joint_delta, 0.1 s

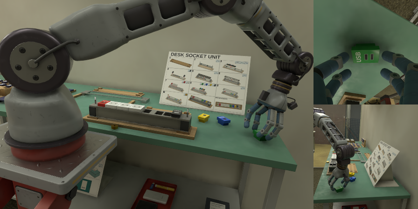R joints 55 62 60 3 77 98, 676 -525 35, -14 29 -95, -90 -44 0, 58, tips 18 -37 147, 18 37 147, -18 36 147, -18 -37 147. Torso joints 392. Base. Camera -65 -368 322, 91 27 -30, 30 -95 4

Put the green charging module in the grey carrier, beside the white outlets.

R500500500500500500490t500505500i500496500m500496500r500504500
